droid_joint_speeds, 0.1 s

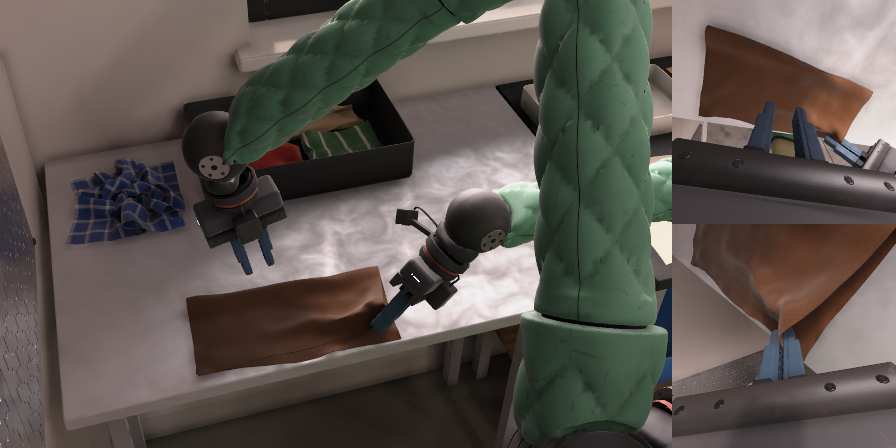R joints 79 3 -84 112 -103 60 62, 470 378 25, -13 62 -78, 69 -51 -52, 2. L joints 141 -8 125 123 53 60 -68, 524 552 112, 3 -18 -98, 29 -94 18, 22. Torso joints 550. Camera -356 519 943, 75 -7 -66, -9 -100 0

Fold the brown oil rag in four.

[-0.01, 0.07, 0.01, 0.03, 0.02, 0.00, -0.04, 0.95, 0.00, 0.00, 0.00, 0.00, 0.00, 0.00, 0.00, 0.80, -0.001]
